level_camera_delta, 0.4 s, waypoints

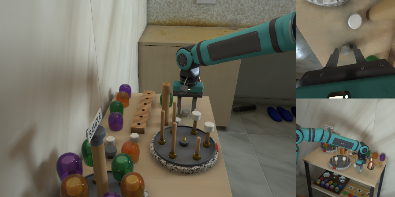R 154 514 852, 0 100 0, -99 0 10, 44. Camera 1316, 0 47 88, 100 0 0

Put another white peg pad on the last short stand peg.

R500507500500500501479
